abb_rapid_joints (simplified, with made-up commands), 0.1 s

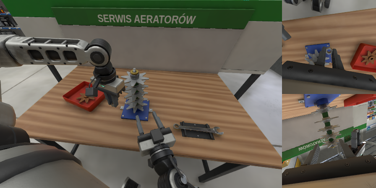R joints 17 18 -77 121 -50 -42 66, 333 125 156, 73 68 0, -68 73 0, 57. L joints 110 73 -110 131 93 -86 57, 324 274 173, 0 1 -100, -1 100 1, 18. Torso joints 379. Base. Head 27 43. Camera 114 37 498, 65 33 -68, 45 -89 0
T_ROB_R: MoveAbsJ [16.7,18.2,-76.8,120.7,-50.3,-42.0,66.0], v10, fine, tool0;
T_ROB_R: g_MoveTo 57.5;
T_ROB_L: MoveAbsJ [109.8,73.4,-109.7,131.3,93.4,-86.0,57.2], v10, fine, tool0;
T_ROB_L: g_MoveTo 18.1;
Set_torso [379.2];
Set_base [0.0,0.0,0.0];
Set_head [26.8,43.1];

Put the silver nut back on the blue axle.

T_ROB_L: MoveAbsJ [114.4,65.5,-103.5,125.8,103.0,-91.5,72.2], v400, fine, tool0;
T_ROB_L: g_MoveTo 12.9;
